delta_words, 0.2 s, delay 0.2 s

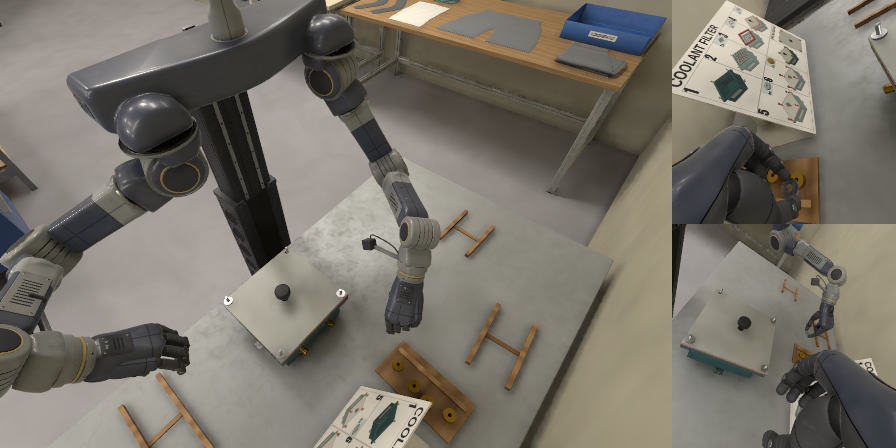R -335 595 209, 0 100 0, 85 1 53, 40, tips 15 19 124, 21 74 126, 4 74 125, -13 75 122, -28 76 109. L 95 785 354, 1 100 -1, 32 0 95, 8, tips 15 -31 124, 15 -63 125, 6 -45 65, -10 -42 58, -22 -41 52. Base. Camera 916, -4 76 65, 100 5 0

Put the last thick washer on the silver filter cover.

R right 0 open 1t500500500i500499500m500500500r500500500l500500500 L left 54 up 35 away 46 cw 11 close 8t500494499i501507498m500500500r500500500l501501501 B500500500
